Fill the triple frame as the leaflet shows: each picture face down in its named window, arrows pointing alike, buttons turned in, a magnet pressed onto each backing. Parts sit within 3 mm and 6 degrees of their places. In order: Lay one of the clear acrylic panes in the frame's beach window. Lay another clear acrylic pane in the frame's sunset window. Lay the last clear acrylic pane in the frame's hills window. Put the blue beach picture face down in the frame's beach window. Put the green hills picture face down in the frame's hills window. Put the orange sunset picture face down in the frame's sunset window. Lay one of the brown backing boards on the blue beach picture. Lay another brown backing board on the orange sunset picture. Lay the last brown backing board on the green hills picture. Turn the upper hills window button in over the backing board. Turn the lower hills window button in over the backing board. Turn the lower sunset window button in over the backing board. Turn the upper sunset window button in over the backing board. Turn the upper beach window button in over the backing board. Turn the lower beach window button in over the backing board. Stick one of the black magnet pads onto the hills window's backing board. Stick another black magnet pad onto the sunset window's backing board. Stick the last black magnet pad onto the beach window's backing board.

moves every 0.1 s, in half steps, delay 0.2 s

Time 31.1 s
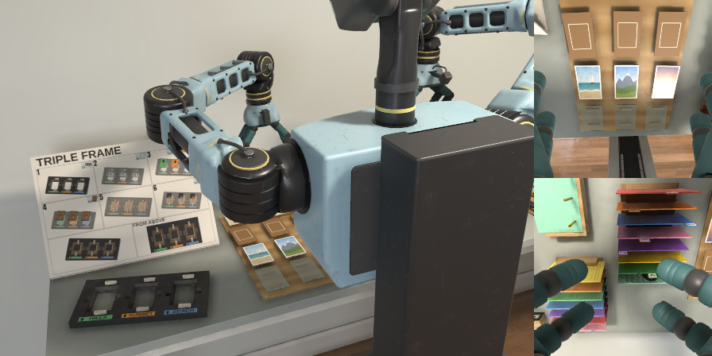C525 R589604548500600500405500467045t519469615i519530614m481530614r481470614e647544497 L496624548508600499594492534112t519566631i519434631m481434631r481566631e452574483

L654504483485464398500e479550491
L660482489475448385500e472562484
Re500504504 L652454502464432373500e470570480
L625430525450414365500e470578476
L585418550435398364500e469578470
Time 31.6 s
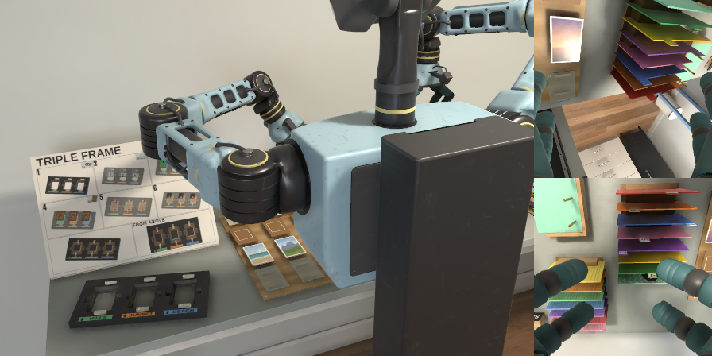C525 R590604548500600500405500467045t519469615i519530614m481530614r481470614e647544497 L528624546570572500558443558112t519566631i519434631m481434631r481566631e448584481

L535416577422388369500e467574463
L489430589413384382500e469562462
L455452586409384398500e468544461
L433486569405388416500
L419530540398392436500e472522463
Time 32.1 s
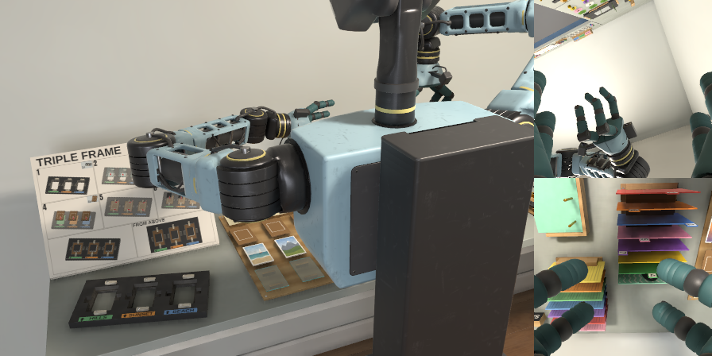C525 R589604548500600500405500467045t519469615i519530614m481530614r481470614e647545497 L538609559591512539467466588112t519566631i519434631m481434631r481566631e443594476

L415578501390400453500e472514463
L416620454382408471500e471510461
L424650405376420486500e476508466
L431660357375432500500e477500467
L439656318376446514500e481500472
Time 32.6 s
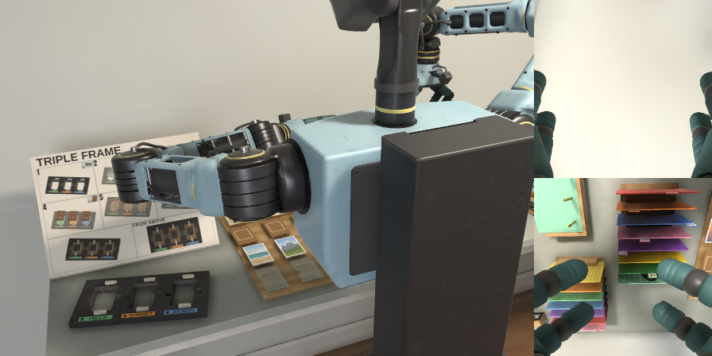C525 R589604548500600500405500467045t519469615i519530614m481530614r481470614e647544498 L521622562549534580416542533112t519566631i519434631m481434631r481566631e436599467

L442638288381458525500e482500473
L444612276388470530500e486500476
L446584275398482536500e485496478
L448556290410490536500e487498482
L450532314423496535500e493500488
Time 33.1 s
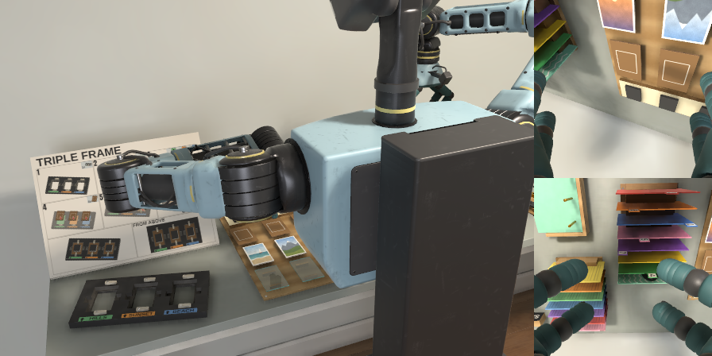C525 R589604548500600500405500467045t519469615i519530614m481530614r481470614e647544498 L509649524520588543409533474112t519566631i519434631m481434631r481566631e432599461

L457516345436500530500
L463504380452502525500
L474500418466504517500
L484498452
hold
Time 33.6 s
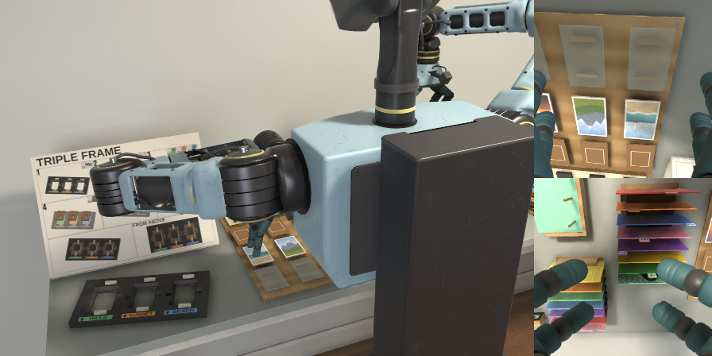C525 R589604548500600500405500467045t519469615i519530614m481530614r481470614e647544498 L501653494502600504406504466112t519566631i519434631m481434631r481566631e431599458

hold
hold
hold
hold
hold
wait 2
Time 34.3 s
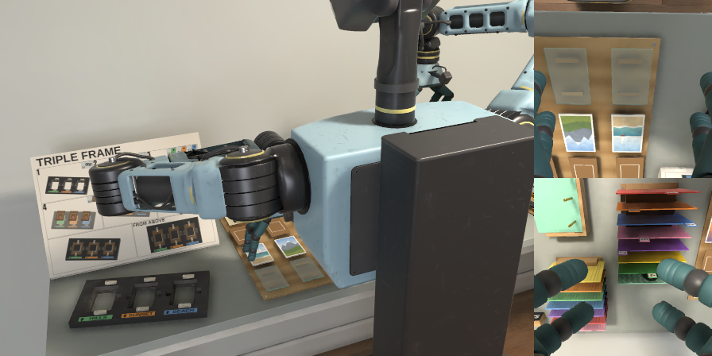C525 R589604548500600500405500467045t519469615i519530614m481530614r481470614e647544498 L500653491500600500406500467112t519566631i519434631m481434631r481566631e431599458

L500498496
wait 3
L499504498t500497500i500504500m500504500r500496500
L499512498t500488500i500512500m500512500r500488500
L497522499t500488500i500512500m500512500r500488500
L495530499t500489500i500511500m500511500r500489500
L495536499t500489500i500511500m500511500r500489500
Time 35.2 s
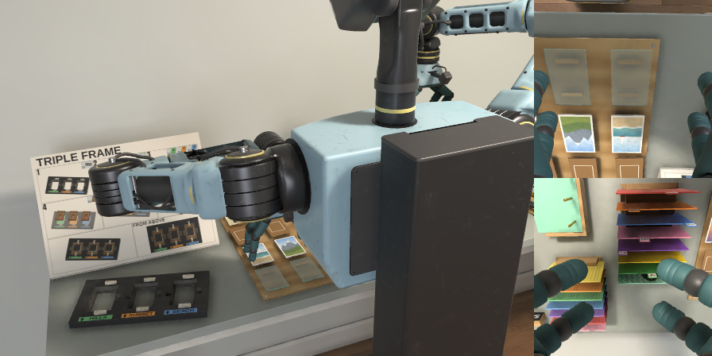C525 R589604548500600500405500467045t519469615i519530614m481530614r481470614e647544498 L500654491500600500406500467108t519562631i519438631m481438631r481562631e431599458

L494540497t500489497i500511498m500511498r500489498
L495540499t500489492i500511494m500511494r500489494
L494540497501500502500t500486485i500512487m500512487r500488487
L494540497t500490491i500512490m500512490r500488490
L495540499t500495500i500510498m500510498r500490498
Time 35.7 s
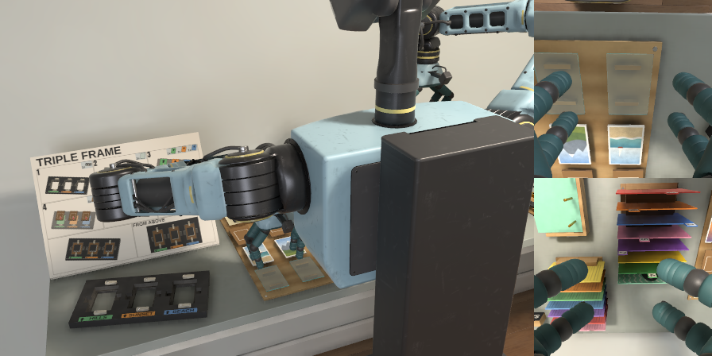C525 R589604548500600500405500467045t519469615i519530614m481530614r481470614e647544498 L499661491500600500406500467072t519543629i519455630m481455630r481545630e431601456

L495540499t500499498i500504494m500504494r500496494
L495540499t500497495i500503494m500503494r500497494
L495538499t500498494
L494536497t500500499i500500499m500500499r500500499
L495528499t500493497i500511496m500511496r500489496
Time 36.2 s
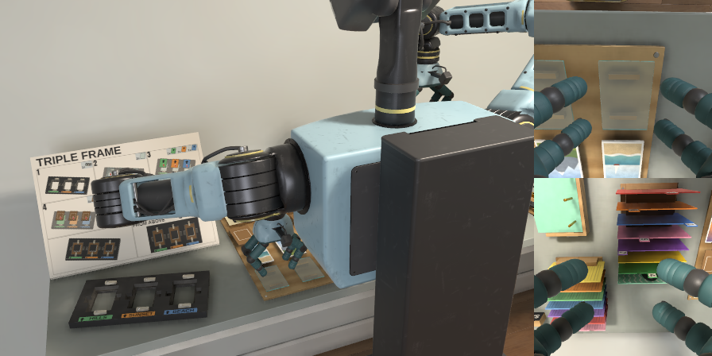C525 R589604548500600500405500467045t519469615i519530614m481530614r481470614e647544498 L498669491500600500406500466049t519533619i519467619m481467619r481533619e431605455

L496518498t500498499i500503499m500503499r500497499
L498510497t500494498i500508497m500508497r500492497
Lt500503500i500496500m500496500r500504500
Li500496500m500496500r500504500
L500500500i500495500m500495500r500505500
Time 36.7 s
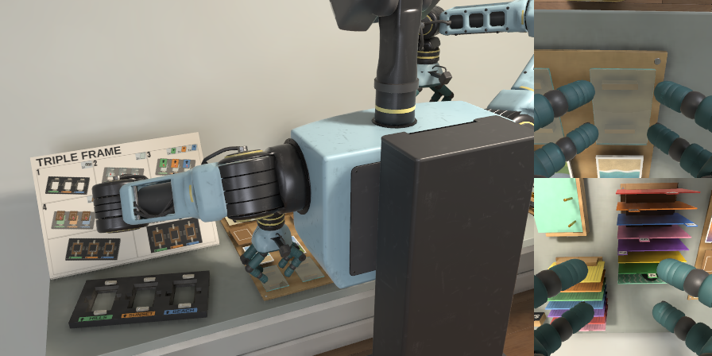C525 R589604548500600500405500467045t519469615i519530614m481530614r481470614e647544498 L497674491500600500406500467037t519527615i519474615m481474615r481526615e431607454

hold
hold
L500508500500502500500
L500516500
L500526500
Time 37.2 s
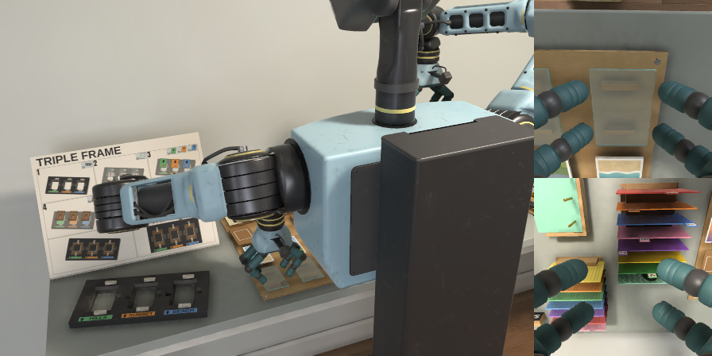C525 R589604548500600500405500467045t519469615i519530614m481530614r481470614e647544498 L497674491500600500406500467045t519531615i519469615m481470615r481531615e431607454

L501530497
L501526497
L499520498
L499512498
hold
